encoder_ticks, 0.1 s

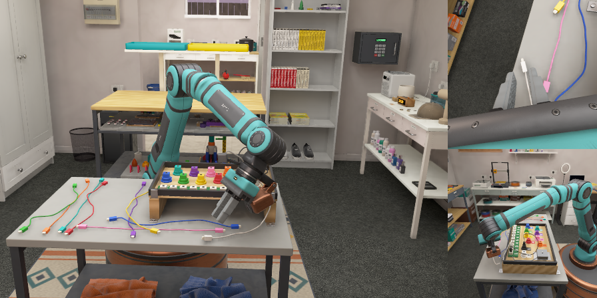R joints -53 26 80 -38 80 -78, 669 588 69, 46 -39 -80, -65 -76 0, 22. Camera 1610 1023 568, -87 -39 -29, -42 91 2
1444,2342,2954,1621,2954,1166,22

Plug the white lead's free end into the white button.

1448,2347,2959,1610,2956,1182,19
